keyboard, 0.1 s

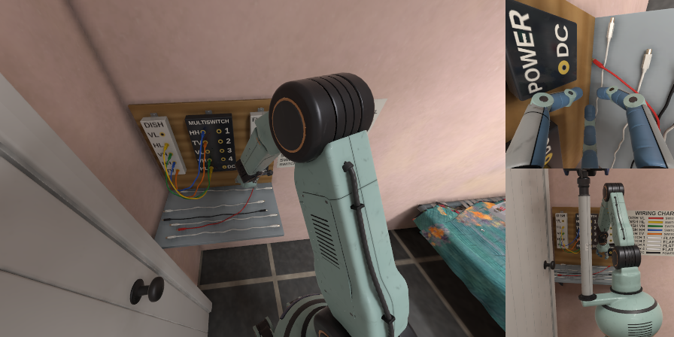R -22 591 543, -4 82 56, -36 52 -78, 26, tips 0 -21 146, 18 11 147, -18 11 147. Base. Head -25 43. Camera 1544, 0 69 73, 100 0 0

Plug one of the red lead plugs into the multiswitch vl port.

> d4 f18 i1 l4
